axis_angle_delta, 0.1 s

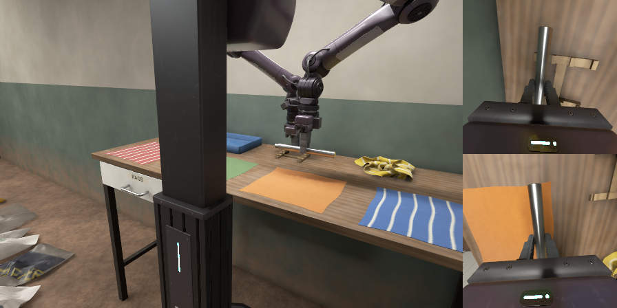R 343 -117 953, 0 0 -100, 100 0 0, 22. L 579 1 888, 26 0 -96, -96 0 -26, 22. Base. Camera -558 -411 1202, 80 53 -28, 56 -83 0

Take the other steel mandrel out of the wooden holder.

right position: -0.1 0.0 0.2; rotation: -0.45 -0.83 0.34 0.1; gripper: 0.0
left position: -0.3 0.1 2.4; rotation: 0.44 0.68 -0.58 0.2; gripper: 0.0
base: 0.0 0.0 0.0
